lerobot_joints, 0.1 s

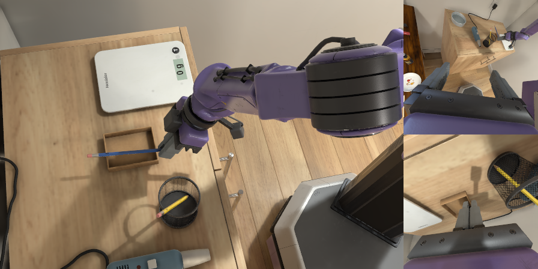R joints 130 9 -53 132 137 -48 -92, 306 -553 79, 39 -27 -88, 77 62 15, 6. L joints 149 33 33 109 21 -46 135, 480 35 321, 5 -77 -64, -90 -31 30, 94. Torso joints 752. Camera 612 -340 952, -39 -18 -90, -54 84 7
{"right_j1.pos": 130.3, "right_j2.pos": 9.3, "right_j3.pos": -52.8, "right_j4.pos": 131.7, "right_j5.pos": 136.8, "right_j6.pos": -48.0, "right_j7.pos": -92.2, "right_grip.pos": 7, "left_j1.pos": 149.1, "left_j2.pos": 32.9, "left_j3.pos": 33.1, "left_j4.pos": 109.4, "left_j5.pos": 21.1, "left_j6.pos": -46.4, "left_j7.pos": 134.7, "left_grip.pos": 100, "t1.pos": 752.3}

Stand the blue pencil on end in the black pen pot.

{"right_j1.pos": 144.7, "right_j2.pos": 7.4, "right_j3.pos": -58.2, "right_j4.pos": 133.1, "right_j5.pos": 117.1, "right_j6.pos": -46.2, "right_j7.pos": -71.3, "right_grip.pos": 0, "left_j1.pos": 149.1, "left_j2.pos": 32.9, "left_j3.pos": 33.1, "left_j4.pos": 109.4, "left_j5.pos": 21.1, "left_j6.pos": -46.4, "left_j7.pos": 134.8, "left_grip.pos": 100, "t1.pos": 752.0}
